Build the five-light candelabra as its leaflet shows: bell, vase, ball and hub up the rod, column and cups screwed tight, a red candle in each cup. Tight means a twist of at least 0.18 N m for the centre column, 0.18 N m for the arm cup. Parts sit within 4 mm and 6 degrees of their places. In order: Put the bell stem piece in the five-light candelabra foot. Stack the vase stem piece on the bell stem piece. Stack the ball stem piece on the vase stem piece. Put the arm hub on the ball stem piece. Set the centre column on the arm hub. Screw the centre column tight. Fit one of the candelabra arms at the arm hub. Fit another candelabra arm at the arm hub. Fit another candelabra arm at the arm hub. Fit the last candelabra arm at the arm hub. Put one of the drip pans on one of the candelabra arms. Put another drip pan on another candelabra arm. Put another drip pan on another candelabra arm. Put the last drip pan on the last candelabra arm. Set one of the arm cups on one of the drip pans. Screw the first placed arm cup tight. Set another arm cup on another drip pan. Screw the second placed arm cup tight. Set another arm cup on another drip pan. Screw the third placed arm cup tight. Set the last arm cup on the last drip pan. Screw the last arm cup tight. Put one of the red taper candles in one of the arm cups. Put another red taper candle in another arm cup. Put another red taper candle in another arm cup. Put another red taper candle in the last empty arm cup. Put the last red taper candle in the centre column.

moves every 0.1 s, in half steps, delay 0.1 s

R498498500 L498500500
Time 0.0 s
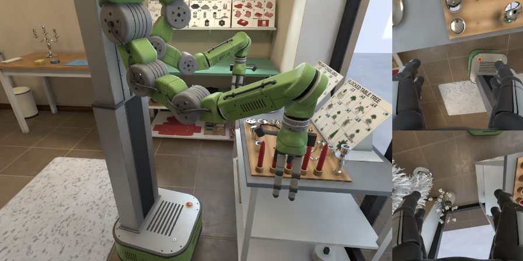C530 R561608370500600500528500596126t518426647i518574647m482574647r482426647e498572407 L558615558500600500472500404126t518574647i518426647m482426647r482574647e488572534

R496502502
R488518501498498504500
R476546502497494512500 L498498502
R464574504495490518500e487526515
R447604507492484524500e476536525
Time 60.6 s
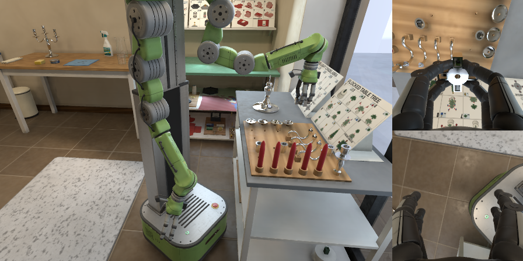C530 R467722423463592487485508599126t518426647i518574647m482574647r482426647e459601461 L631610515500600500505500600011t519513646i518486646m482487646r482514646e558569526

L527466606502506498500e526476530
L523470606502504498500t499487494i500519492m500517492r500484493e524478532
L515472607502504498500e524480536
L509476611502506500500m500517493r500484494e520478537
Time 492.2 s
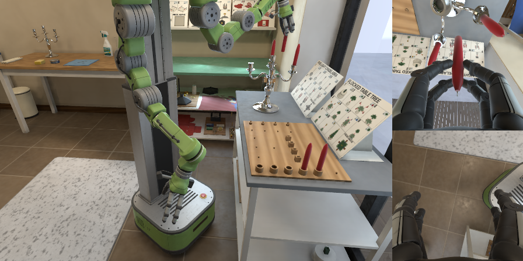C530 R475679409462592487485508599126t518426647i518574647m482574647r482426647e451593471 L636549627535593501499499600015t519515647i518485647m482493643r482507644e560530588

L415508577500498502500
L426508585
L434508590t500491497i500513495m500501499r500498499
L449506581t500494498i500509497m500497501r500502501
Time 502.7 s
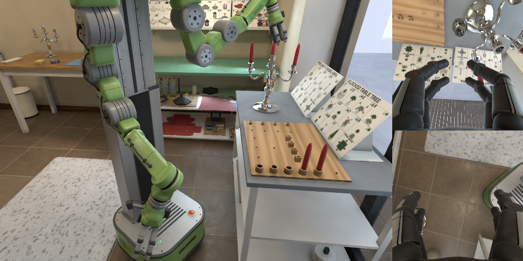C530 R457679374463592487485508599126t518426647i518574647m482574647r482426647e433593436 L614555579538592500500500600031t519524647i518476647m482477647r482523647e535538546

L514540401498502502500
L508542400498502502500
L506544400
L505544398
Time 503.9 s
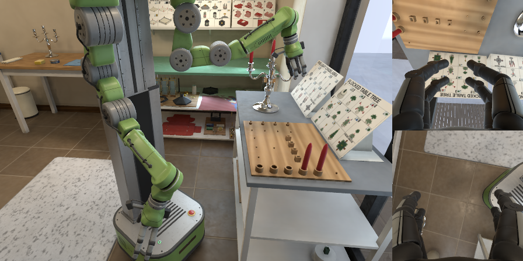C530 R456679374462592487485508599126t518426647i518574647m482574647r482426647e433593436 L619582515536593500503499600031t519524647i518476647m482477647r482523647e527558517

L497536398498502500500
L499538396
L499540398498502502500
L497542398
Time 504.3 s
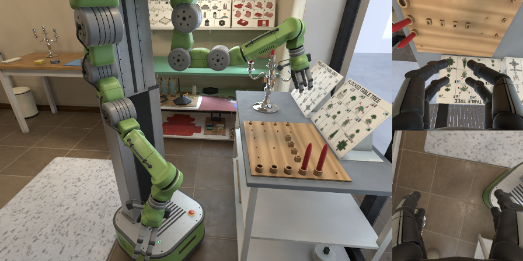C530 R456679374462592487485508599126t518426647i518574647m482574647r482426647e433593436 L618591493536593499503500600031t519524647i518476647m482477647r482523647e526561510

L495544399500502500500
L495546399500502500500
L495548399
L494548401498502500500
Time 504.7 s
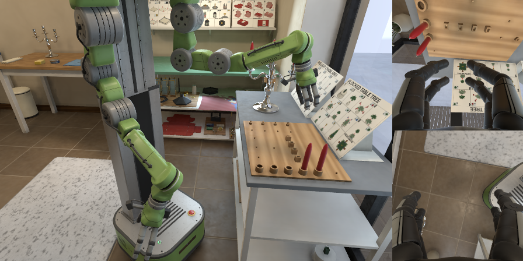C530 R457679374462592487485508599126t518426647i518574647m482574647r482426647e433593436 L618601472534594499504499600031t519524647i518476647m482477647r482523647e528563502

L494550403
L494552405498502500500
L496552410
L495546422498502500500
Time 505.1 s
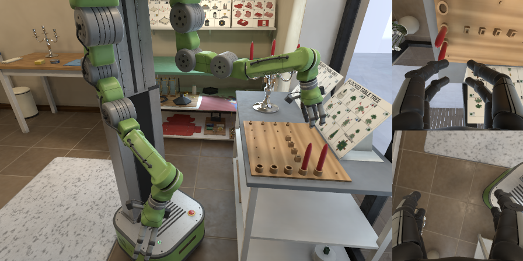C530 R456679374462592487485508599126t518426647i518574647m482574647r482426647e433593436 L617612452534594499505499600031t519524647i518476647m482477647r482523647e531564494

L496536440
L496518468
hold
L498498502
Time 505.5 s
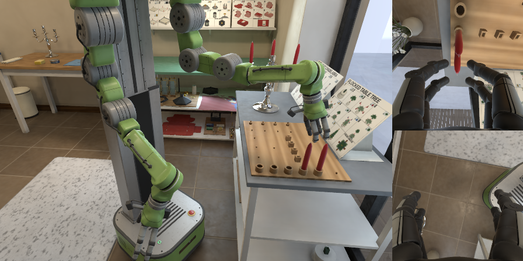C530 R457679374462592487485508599126t518426647i518574647m482574647r482426647e432593436 L617618440534594498506500600031t519524647i518476647m482477647r482523647e533565487

hold
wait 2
L500498502
hold
L500498504
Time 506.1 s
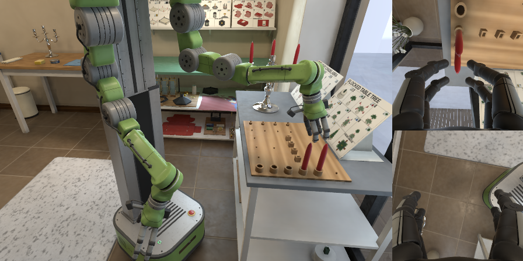C530 R456679374462592487485508599126t518426647i518574647m482574647r482426647e433593436 L617618441534594498506500600031t519524647i518476647m482477647r482523647e533565487

Le508540495
hold
hold
L498512500
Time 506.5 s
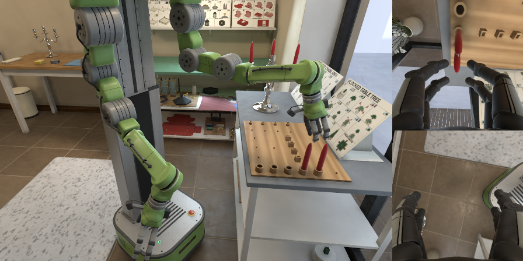C530 R456679374462592487485508599126t518426647i518574647m482574647r482426647e432593436 L617618441534594498506500600031t519524647i518476647m482477647r482523647e533565487

L498528502
L500546502502502500500
L500556504
L498560502500500498500
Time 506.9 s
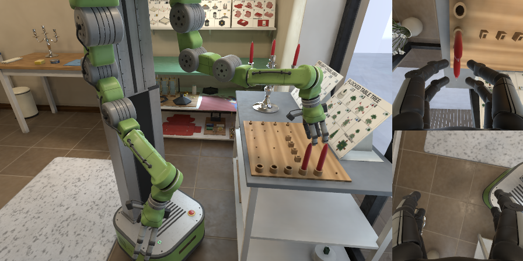C530 R456679374463592487485508599126t518426647i518574647m482574647r482426647e433593436 L617624441534594498506500600031t519524647i518476647m482477647r482523647e533567487

L498558502t500497500i500504500m500503500r500497500
L498544502t500491500i500506500m500508500r500492500
L498528502t500495500m500510500r500495500
L498514502t500495500i500506500m500505500r500495500
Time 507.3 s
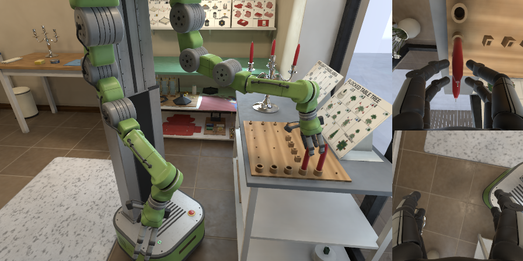C530 R456679374462592487485508599126t518426647i518574647m482574647r482426647e432593436 L617636441534594499506499600026t519521647i518479647m482479647r482521647e533571487

Lt500496500i500506500m500505500r500495500
Lt500496499i500505499m500503499r500496499
Lt500493497i500509496m500508497r500492497
Lt500490496i500514494m500511495r500489495
